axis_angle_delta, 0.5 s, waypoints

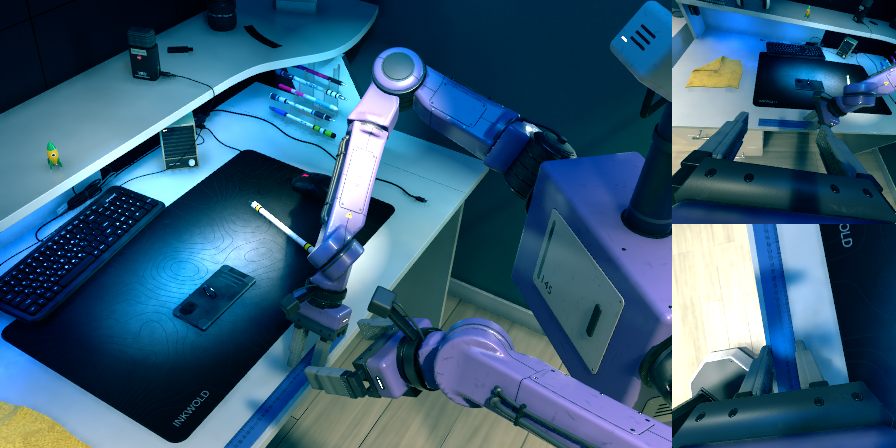R 483 -160 17, 29 29 -91, 70 -71 0, 33. L 481 56 290, 49 -66 -57, -80 -60 1, 94. Camera 661 641 997, -21 -75 -63, -97 23 4

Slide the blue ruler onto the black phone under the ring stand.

right position: 1.2 -5.6 6.5; rotation: 0.01 0.01 -1.00 24.5; gripper: 0.0
left position: 0.0 0.0 0.0
